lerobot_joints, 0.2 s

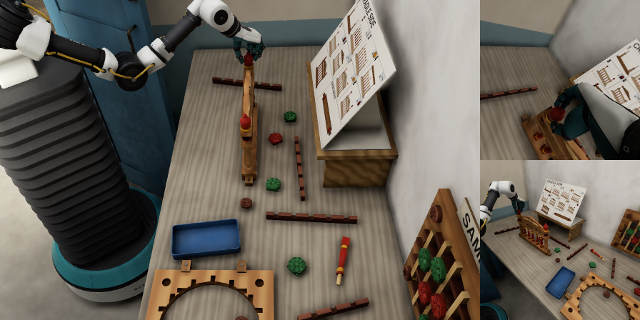R joints 42 6 77 2 -82 4, 637 -285 242, 0 0 -100, 99 -10 0, 30, tips 14 24 124, 25 68 126, 7 68 125, -10 43 56, -22 42 51. Torso joints 448. Base. Camera 13 -1303 1024, 33 60 -73, 84 -54 -6
{"j1.pos": 42.2, "j2.pos": 5.9, "j3.pos": 76.7, "j4.pos": 2.5, "j5.pos": -82.1, "j6.pos": 3.8, "grip.pos": 31, "thumb_x.pos": 14.4, "thumb_y.pos": 23.6, "thumb_z.pos": 124.0, "index_x.pos": 24.6, "index_y.pos": 68.1, "index_z.pos": 125.7, "middle_x.pos": 6.7, "middle_y.pos": 68.4, "middle_z.pos": 125.1, "ring_x.pos": -9.7, "ring_y.pos": 42.5, "ring_z.pos": 56.1, "little_x.pos": -22.0, "little_y.pos": 41.8, "little_z.pos": 50.6, "t1.pos": 447.9, "forward.pos": 0.0, "left.pos": 0.0, "turn_left.pos": 0.0}

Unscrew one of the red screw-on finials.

{"j1.pos": 43.7, "j2.pos": -0.5, "j3.pos": 70.5, "j4.pos": -21.0, "j5.pos": -82.9, "j6.pos": 31.7, "grip.pos": 30, "thumb_x.pos": 14.3, "thumb_y.pos": 23.7, "thumb_z.pos": 124.0, "index_x.pos": 24.9, "index_y.pos": 66.6, "index_z.pos": 125.4, "middle_x.pos": 6.6, "middle_y.pos": 67.1, "middle_z.pos": 124.8, "ring_x.pos": -9.9, "ring_y.pos": 42.2, "ring_z.pos": 56.2, "little_x.pos": -21.3, "little_y.pos": 41.0, "little_z.pos": 51.3, "t1.pos": 447.9, "forward.pos": 0.0, "left.pos": 0.0, "turn_left.pos": 0.0}
